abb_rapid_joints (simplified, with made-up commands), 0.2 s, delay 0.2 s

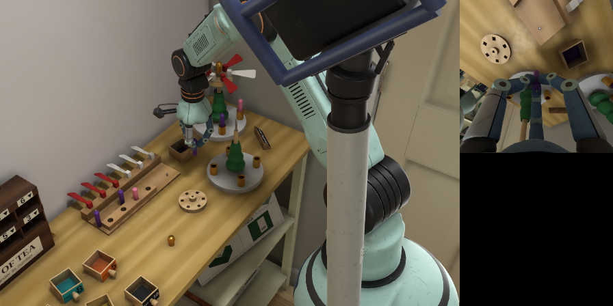R joints 17 32 97 4 43 52, 482 -147 896, -1 1 -100, 32 -95 -1, 7, tips 0 -11 146, 11 6 146, -10 5 146. Torso joints 271. Base. Camera -197 725 1815, 41 -63 -65, -83 -55 1
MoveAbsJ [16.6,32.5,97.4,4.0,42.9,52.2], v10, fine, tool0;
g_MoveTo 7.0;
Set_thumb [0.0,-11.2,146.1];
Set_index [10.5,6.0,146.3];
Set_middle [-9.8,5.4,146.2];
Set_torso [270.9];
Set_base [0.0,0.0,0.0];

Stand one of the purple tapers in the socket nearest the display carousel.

MoveAbsJ [25.9,33.1,98.2,5.4,42.2,51.9], v300, fine, tool0;
g_MoveTo 0.0;
Set_thumb [0.0,4.6,137.3];
Set_index [-10.0,-6.6,131.8];
Set_middle [10.8,-5.6,132.1];
Set_base [-0.1,-0.1,0.0];
